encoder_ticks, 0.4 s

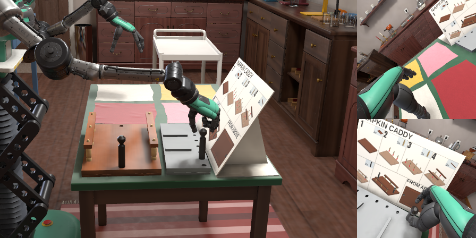R joints 50 31 -23 44 60 -54 -10, 638 -348 881, 0 30 -96, 100 0 0, 23, tips 15 20 124, 15 74 126, 6 44 75, -10 40 65, -22 39 59. L joints 8 38 -2 129 30 -90 24, 417 263 992, 0 0 -100, -100 0 0, 96, tips 15 12 123, 21 -106 124, 4 -106 125, -13 -107 122, -28 -104 102. Torso joints 323. Base. Camera 385 -1682 1406, 12 93 -34, 99 -12 3
2614,2396,1784,2550,2732,1439,1939,23,15,20,124,15,74,126,6,44,75,-10,40,65,-22,39,59,2134,2479,2020,3516,2390,1024,2324,96,15,12,123,21,-106,124,4,-106,125,-13,-107,122,-28,-104,102,323,0,0,2048

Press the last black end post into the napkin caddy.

2614,2388,1786,2528,2732,1455,1926,23,16,20,124,15,74,125,6,44,75,-10,40,66,-21,39,59,2134,2479,2020,3516,2391,1024,2324,96,15,12,123,21,-106,124,4,-106,125,-13,-107,122,-28,-104,102,324,0,0,2048
